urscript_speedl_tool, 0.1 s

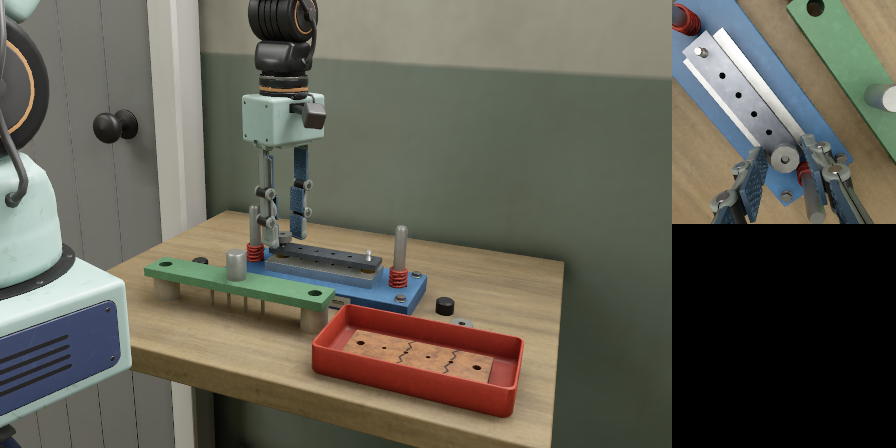R -64 271 799, 1 100 0, -69 1 -73, 39. Base. Camera 355, 1 31 95, 100 -3 0

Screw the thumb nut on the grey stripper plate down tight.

speedl(in_tool([0.000, 0.000, 0.000, -0.03, 0.00, -2.08]), a=5)
rq_move(183)
set_base([0.000, 0.000, 0.00])
